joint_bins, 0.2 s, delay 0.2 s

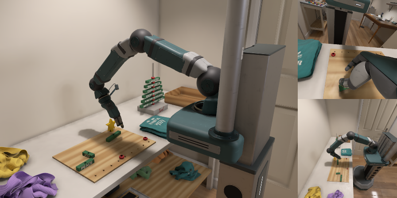R joints -5 61 75 77 -135, 534 5 830, -4 -43 -90, -84 50 -20, 16, tips 15 25 124, 16 69 125, 6 44 74. Torso joints 647. Base. Camera -283 837 1371, 57 -75 -33, -80 -61 0

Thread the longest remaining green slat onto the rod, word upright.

123 138 114 138 100 43 128 128 128 128 128 128 128 128 128 128 128 128 128
